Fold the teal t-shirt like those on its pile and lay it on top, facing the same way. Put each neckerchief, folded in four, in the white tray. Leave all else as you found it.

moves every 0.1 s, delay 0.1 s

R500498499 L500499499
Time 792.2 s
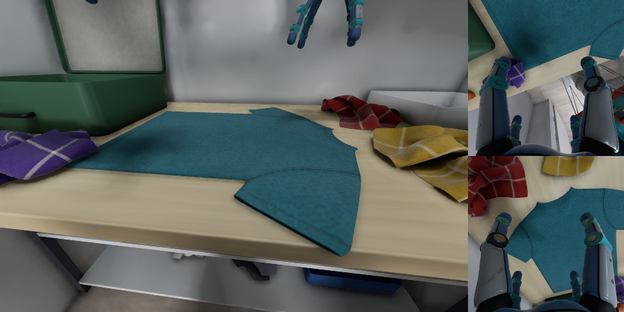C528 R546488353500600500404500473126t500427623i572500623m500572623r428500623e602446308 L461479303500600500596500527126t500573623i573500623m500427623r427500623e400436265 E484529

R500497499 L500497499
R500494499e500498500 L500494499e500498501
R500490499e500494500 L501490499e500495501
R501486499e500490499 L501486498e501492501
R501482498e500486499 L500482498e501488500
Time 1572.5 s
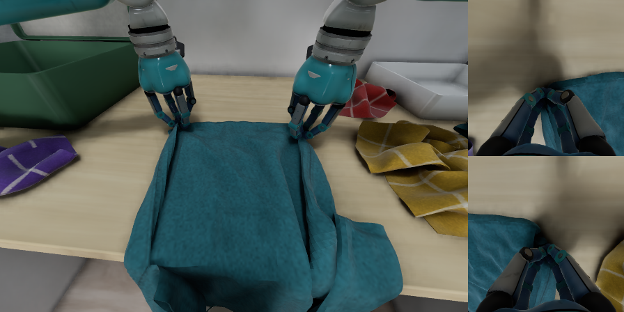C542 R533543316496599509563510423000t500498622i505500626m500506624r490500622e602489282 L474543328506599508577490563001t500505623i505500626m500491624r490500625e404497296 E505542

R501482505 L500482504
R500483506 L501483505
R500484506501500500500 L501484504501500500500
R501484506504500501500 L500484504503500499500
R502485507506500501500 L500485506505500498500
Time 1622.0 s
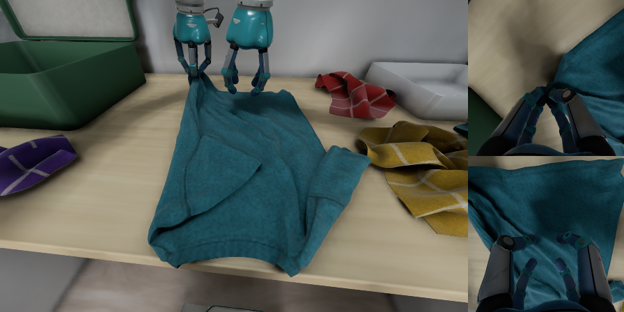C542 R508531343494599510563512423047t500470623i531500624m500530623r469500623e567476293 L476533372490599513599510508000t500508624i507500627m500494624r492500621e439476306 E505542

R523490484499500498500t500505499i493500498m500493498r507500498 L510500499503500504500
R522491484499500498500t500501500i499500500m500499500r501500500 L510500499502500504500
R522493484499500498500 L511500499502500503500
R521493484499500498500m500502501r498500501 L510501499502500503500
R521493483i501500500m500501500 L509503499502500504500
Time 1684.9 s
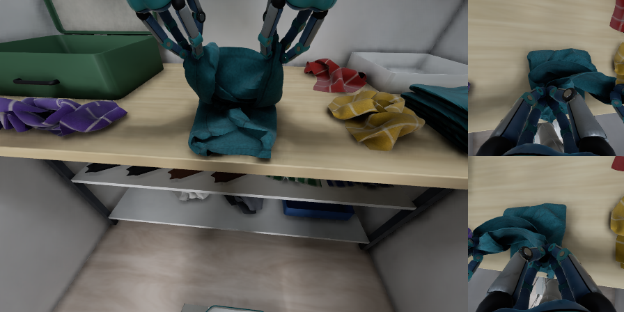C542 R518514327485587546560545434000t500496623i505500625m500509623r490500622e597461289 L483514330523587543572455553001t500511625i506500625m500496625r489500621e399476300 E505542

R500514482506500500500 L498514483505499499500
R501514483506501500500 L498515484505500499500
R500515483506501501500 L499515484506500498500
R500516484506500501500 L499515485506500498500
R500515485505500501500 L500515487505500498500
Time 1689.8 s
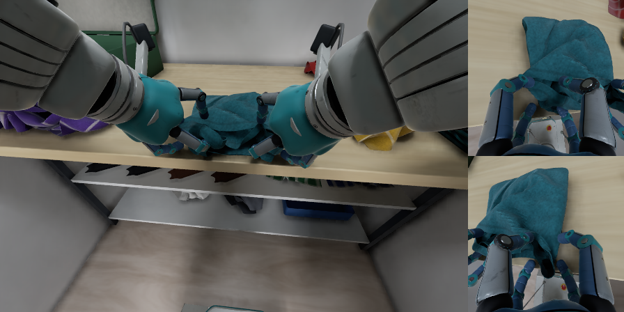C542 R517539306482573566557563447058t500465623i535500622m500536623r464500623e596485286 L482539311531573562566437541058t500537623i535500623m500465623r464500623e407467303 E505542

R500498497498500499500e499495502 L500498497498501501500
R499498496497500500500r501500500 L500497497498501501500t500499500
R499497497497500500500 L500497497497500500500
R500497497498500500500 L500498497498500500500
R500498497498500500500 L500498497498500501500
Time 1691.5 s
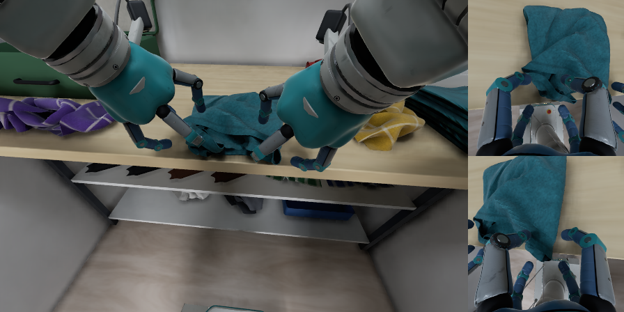C542 R518536300483584552558551437065t500461623i539500623m500539623r460500623e597480287 L481533308527584547569449551063t500538623i538500623m500461623r461500623e405457302 E505542

R500475504491499499500t500501500m500500501 L501478508491501503500
R500476506491500499500 L501481510491500503500
R500482509490500499500 L501485510491500503500
R501485513491499499500 L502487511492501502500
R501487517492499498500 L502489513492501502500
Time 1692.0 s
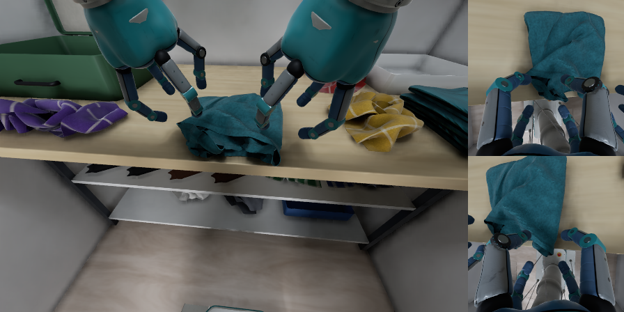C542 R518525304484592536560538430064t500461623i539500623m500539623r461500623e599470287 L481525312523592532573462557064t500538623i538500623m500461623r461500623e405443299 E505542

R501489520492500498500 L502490514492500503500
R501491522492500499500 L503492514493500503500
R501494522493500499500 L503494513494501502500
R501496518495500500500 L501496510495501502500
R500497513497499500500 L500498507496500501500
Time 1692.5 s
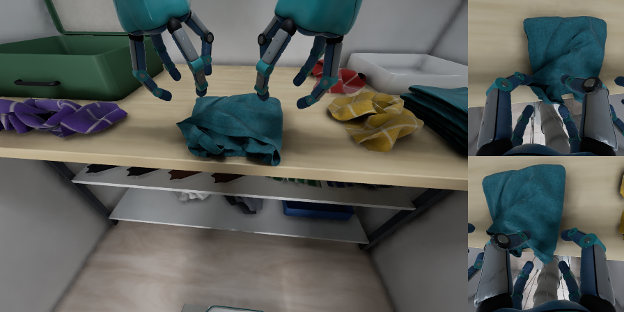C542 R519521315486596522561526425064t500461623i539500623m500539624r461500623e598466288 L483521320519596519575473560064t500538623i538500623m500461623r461500623e407440299 E505542

R500498506
R500499501499500500500
L500499499
hold
hold
hold
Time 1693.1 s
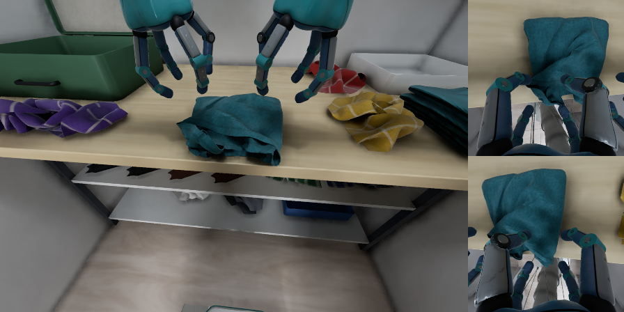C542 R519521318486597519562524425064t500461623i539500623m500539624r461500623e597466288 L483521321518597517575475561064t500538623i538500623m500461623r461500623e407441300 E505542

R499499502500500499500t500497500i503500500m500503500r497500501 L498500500499500501500t500492500i492500500m500508500r508500500
R498501506499500498500 L495502500t500489500i488500500m500512500r512500500
R497502511497500498500r498500500 L492505500498500500500t500497500i496500500m500504500r504500500
R496503513496500497500 L490507500497500500500t500489497i482500495m500517495r518500495
R495505515496500497500 L490509500496500500500t500498500i498500500m500503500r503500500e496504499
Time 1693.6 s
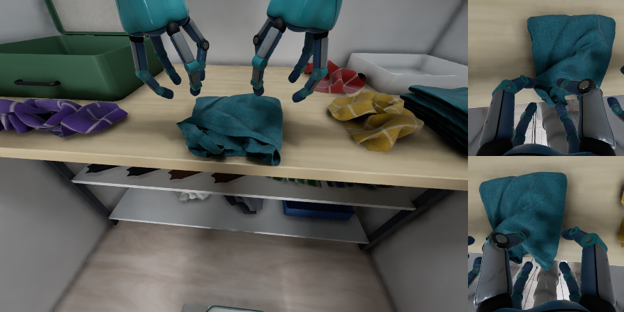C542 R518522321488598516562520424069t500459623i541500623m500541624r459500623e594466289 L480523321517597514575477562048t500531623i530500623m500469623r470500623e406442300 E505542

R495507515496500497500 L490510501496500500500t500489497i484500495m500515495r516500495
R495508514495500497500 L491510501496501500500t500501502i504500502m500497502r496500502
R495509513495500497500 L492511500496501500500t500496499i493500498m500506498r507500498
R496510512497500497500 L493512499496500500500t500501502i504500503m500497503r496500503
R496511511498500498500 L494512500497500500500t500496499i494500499m500505499r506500499
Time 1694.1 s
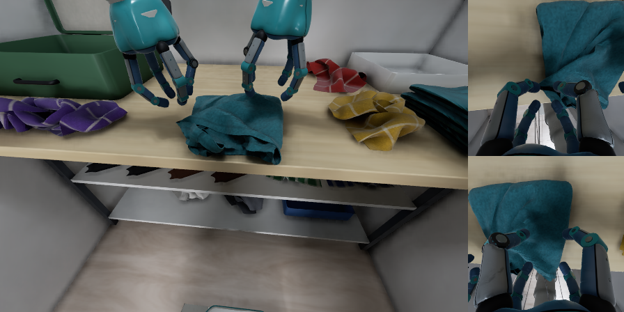C542 R516527329494600507563509423070t500459623i541500623m500542624r459500623e585468292 L475529322517598506576483563030t500523622i520500621m500479621r480500621e403445299 E505542

R496512510499500499500 L495513499t500490497i485500494m500514495r514500494
R496514509 L496513498t500501501i503500501m500497501r497500501
R497516507 L497514498m500493503
R499516505 L499513499
R499514503 L500512499
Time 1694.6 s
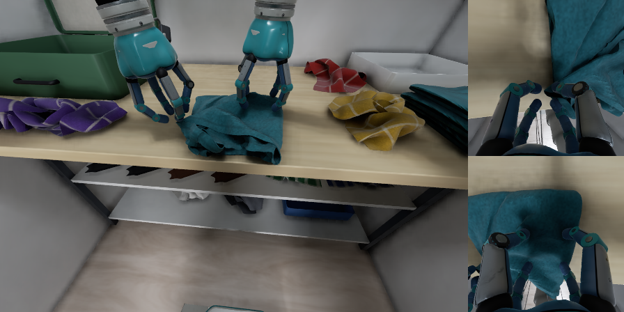C542 R514535334496600506563507423070t500459623i541500623m500542624r459500623e578472293 L473537322517598504576484563030t500522623i520500622m500479622r480500622e402450300 E505542

R500513502 L500511499
R500511500 L499508499
R500507500 L499505499r499500500
L500502499
hold
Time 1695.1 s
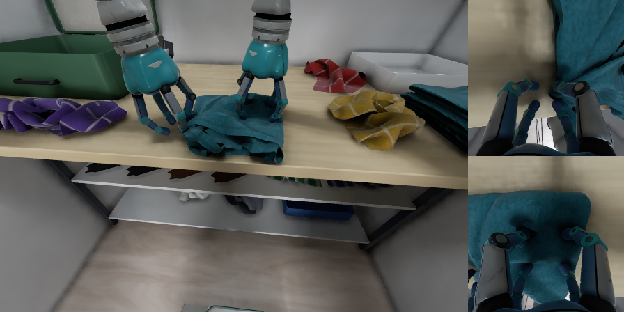C542 R514542335496600506563507423070t500459623i541500623m500542624r459500623e576476293 L473543322517598504576484563033t500524623i523500623m500477623r477500623e403453301 E505542

hold
L500499499
R500499499 Lt500498500i499500500m500502500r501500500
L501499499t500495500i495500500m500505500r505500500
L503498499t500495500
L504498499t500495500i495500500m500505500r505500500
L504498499t500495500i495500500m500505500r505500500
L504499499t500495500i495500500m500505500r505500500
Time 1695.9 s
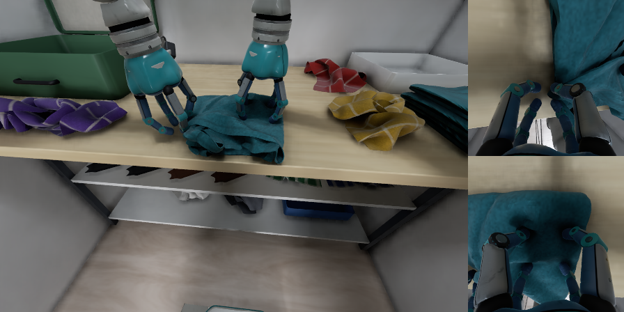C542 R514542335496600506563507423070t500459623i541500623m500542624r459500623e576476293 L474543321517598504576484563024t500518623i519500623m500481623r481500623e404454302 E505542

L504499499t500495500i495500500m500506500r505500500
L504498499t500495500i495500500m500506500r505500500
L503498499t500495500i495500500m500506500r505500500
L503499499t500495500i495500500m500506500r505500500
L504499499t500495500i494500500m500506500r506500500
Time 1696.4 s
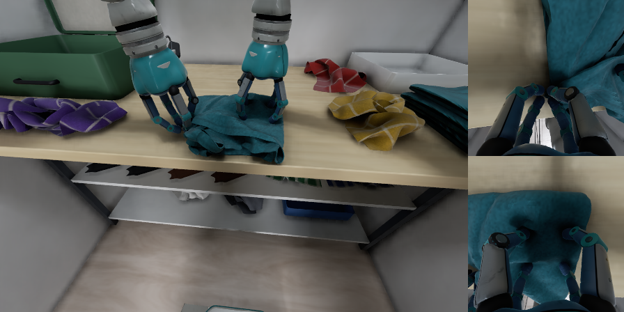C542 R514542335496600506563507423070t500459623i541500623m500542624r459500623e576476293 L476543321517598504576484563008t500511623i512500623m500489624r487500623e406454302 E505542

Lt500494500i494500500m500506500r506500500
Lt500493499i494500499m500508501r507500499
Lt500492498i492500501m500509500r509500500
Lt500496498i491500500m500509499r510500500
Lt500493497i488500498m500510497r510500497
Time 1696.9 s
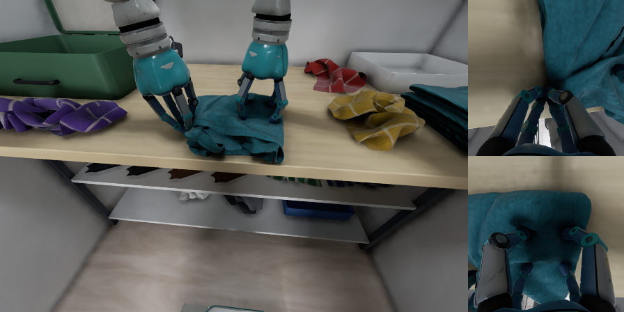C542 R514542335496600506563507423070t500459623i541500623m500542624r459500623e576476293 L477543321517598504576484563001t500508626i508500626m500494627r490500626e407454303 E505542

Lt500481489i475500483m500527485r525500482
Lt500472480i462500466m500541468r537500466
Lt500468474i457500455m500546456r541500456
Li458500457m500547456r541500458
Li459500458
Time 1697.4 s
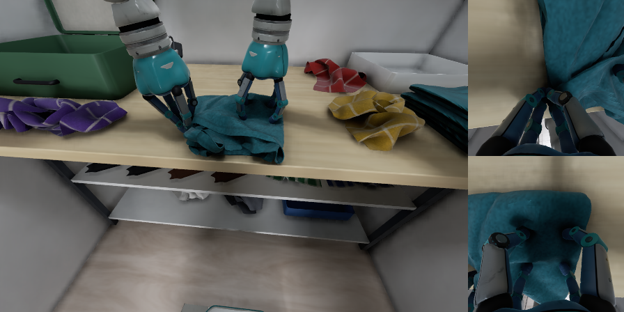C542 R514542335496600506563507423070t500459623i541500623m500542624r459500623e576476293 L477543321517598504576484563000t500506625i505500626m500495627r494500625e407454303 E505542

Lt500467473i459500459r539500460
hold
L501497499
L501495498r538500461
L501493497i457500458
L501490496
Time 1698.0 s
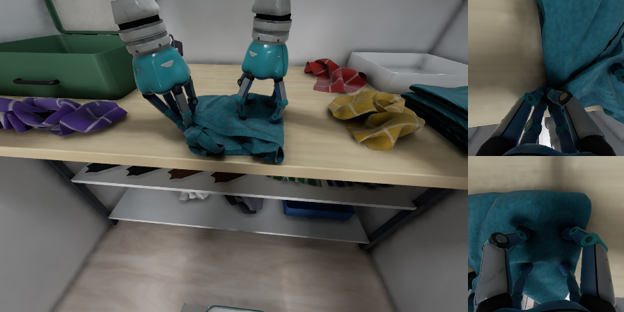C542 R514542335496600506563507423070t500459623i541500623m500542624r459500623e576476293 L478542321517598504576484563000t500506625i506500626m500496627r495500624e407454302 E505542

L502489495r538500462
L503489493i457500457
L504491492
L505493490m500545457
L506494488e508494501
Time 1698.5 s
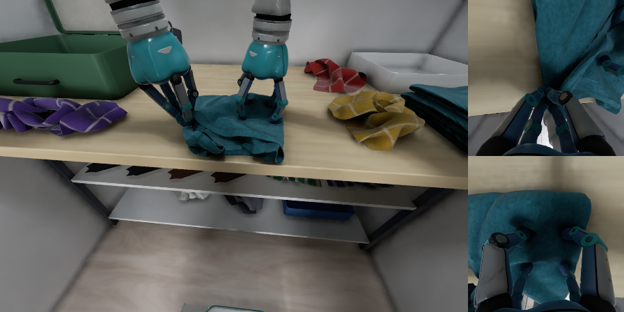C542 R514542335496600506563507423070t500459623i541500623m500542623r459500623e576476293 L479537318517598505576483563000t500506625i506500626m500496627r495500624e407451302 E505542

L506495488
L506497488
L505500490
L504502491
L502502493
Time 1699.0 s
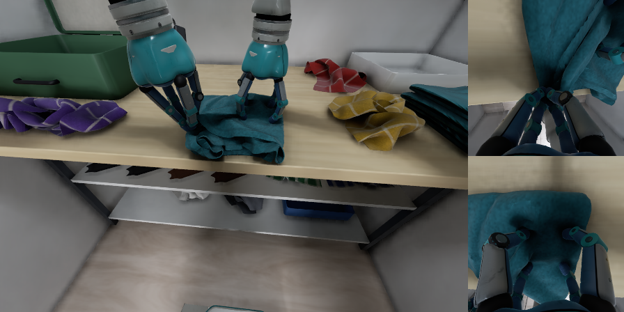C542 R514542335496600506563507423070t500459623i541500623m500542624r459500623e576476293 L482536312517598505576484563000t500506625i506500627m500496627r495500624e409449302 E505542

L501501495
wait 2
L500499499
hold
L500500499
L500501499
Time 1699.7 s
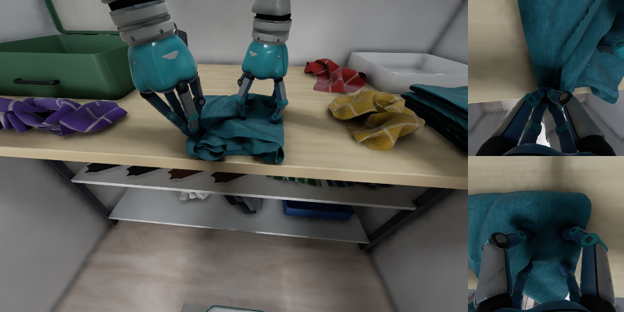C542 R514542335496600506563507423070t500459623i541500623m500542624r459500623e576476293 L483537310517598504576484563000t500506625i507500627m500496627r495500624e410449303 E505542

L500502499
L501504498
L501505498
L500504499
L500502499
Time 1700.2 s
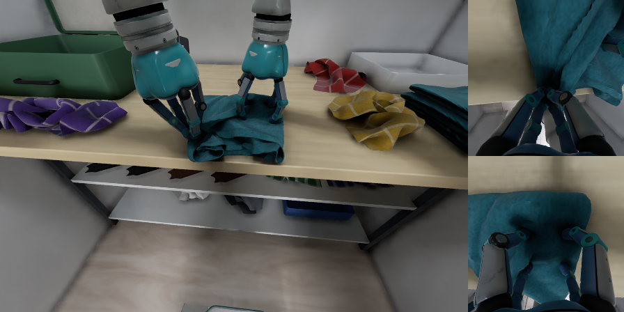C542 R514542335496600506563507423070t500459623i541500623m500542624r459500623e576476293 L483540310517598504576484563000t500506625i506500627m500496627r495500623e411451303 E505542

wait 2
Lt500469475r537500463
Lt500478483i467500471m500534472r527500476
Lt500501495i492500489m500511489r501500494
Lt500518499i522500498m500484496r478500499
Lt500520499i525500498m500472497r473500501
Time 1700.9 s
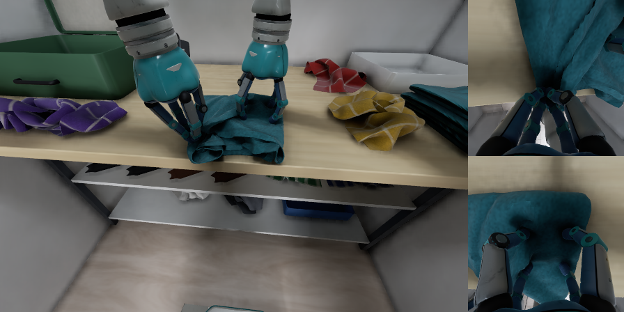C542 R514542335496600506563507423070t500459623i541500623m500542624r459500623e576476293 L483540310517598504576484563000t500507624i506500625m500496626r495500622e411451303 E505542

Lt500524500i526500500m500472498r473500502
Lt500512500i513500499m500482500r487500501
Lt500505500i505500500m500493500r496500500
Lt500499500r501500500
Lt500499500i499500500m500501500r501500500
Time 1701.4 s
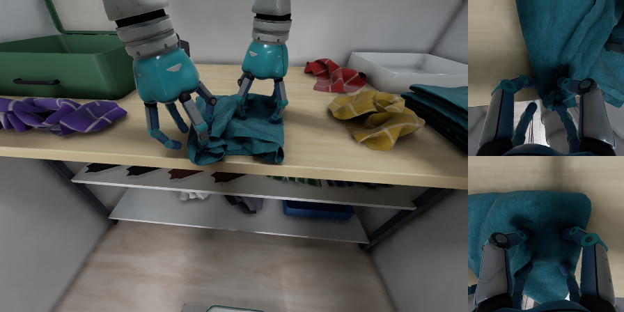C542 R514542335496600506563507423070t500459623i541500623m500542624r459500623e576476293 L483541310517598504576484563049t500532623i531500623m500469623r468500623e411451303 E505542

Lt500496499i493500498m500507498r506500498
Lt500493498i489500497m500511497r511500497
Lt500494499i492500498m500508498r508500498
Lt500503501i505500501m500495501r496500501
L500498499i507500502r493500502
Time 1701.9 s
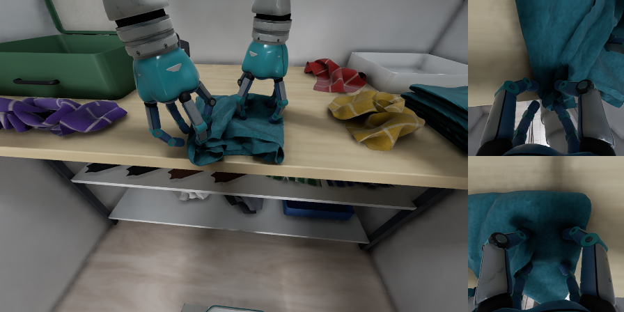C542 R514542335496600506563507423070t500459623i541500623m500542624r459500623e576476293 L483540310517598504576484563034t500525622i523500621m500477621r476500621e411451303 E505542

L500495499t500508501i510500502m500490502r490500502
L500490499r494500501
L499484499
L499480499m500497500r498500500
L499481500t500504500i505500500m500495500r495500500
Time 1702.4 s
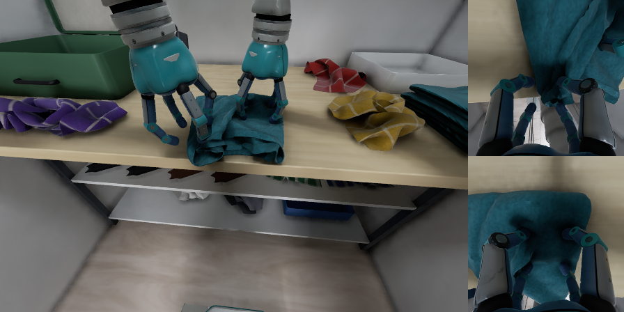C542 R514542335496600506563507423070t500459623i541500623m500542624r459500623e576476293 L483537310517598504576484563052t500534623i533500623m500468623r467500623e410449303 E505542

L499483502
L499486509
L500487517
L500490523
L500493527t500501500i501500500m500498500r499500500e504499501
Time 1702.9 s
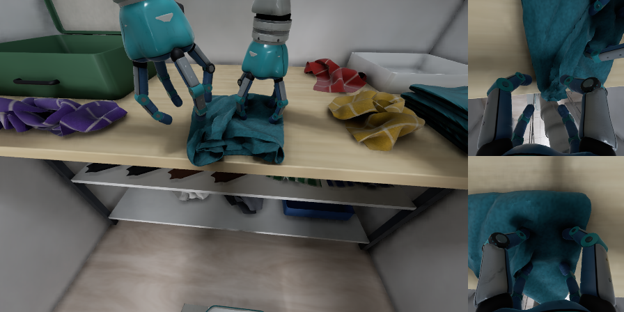C542 R514542335496600506563507423070t500459623i541500623m500542624r459500623e576476293 L482529314517598504576484563061t500537623i537500623m500463623r463500623e408445301 E505542

L501496526500500501500
L503498524500500502500t500501500i501500500
L503501522499500503500
L503504521
L503506519500500502500
